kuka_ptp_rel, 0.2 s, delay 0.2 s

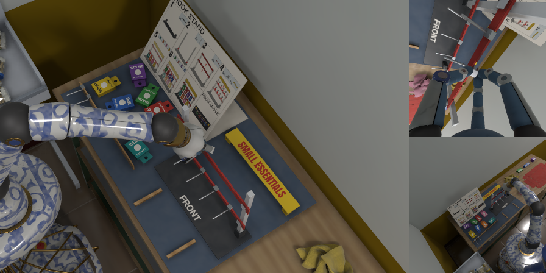R joints 31 20 5 89 16 46 -36, 597 -210 324, 49 1 -87, 87 2 49, 7, tips 0 -19 147, 6 5 146, -7 5 146. Torso joints 585. Base. Camera 158 -778 1674, 30 38 -87, 84 -54 5

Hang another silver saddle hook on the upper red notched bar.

PTP_REL {A1 -0.20, A2 0.67, A3 0.00, A4 -0.26, A5 -0.08, A6 -0.43, A7 0.11}
GRIP(0.0)
